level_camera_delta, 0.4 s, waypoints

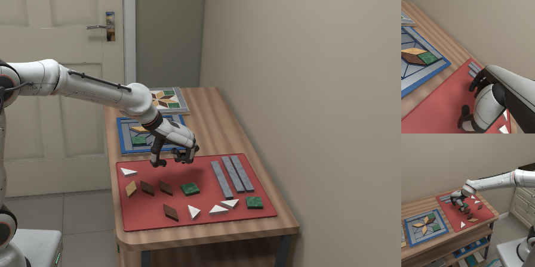R -33 847 1240, -1 100 0, 93 1 37, 27, tips 24 33 155, 24 101 157, 9 62 105, -14 57 94, -30 55 85. Base. Camera 891, 3 50 86, 100 -6 0

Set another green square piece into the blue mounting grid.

R544509440500495499501t500500500i500499500r500500500l500500499 B500500500
